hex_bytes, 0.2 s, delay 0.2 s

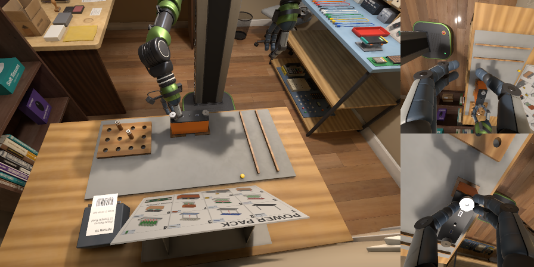R -89 563 458, -1 100 1, -60 -1 80, 23, tips 0 -22 145, 12 19 146, -12 18 146. L 280 382 621, -1 100 0, 11 0 -99, 30, tips 0 24 145, 12 -23 146, -12 -23 147. Base. Camera 688, 3 84 55, 100 -3 0

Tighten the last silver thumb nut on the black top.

7F6805801800808239CEB800800800800800800800811801800800800800800800C39800800800800800800800800800800800800
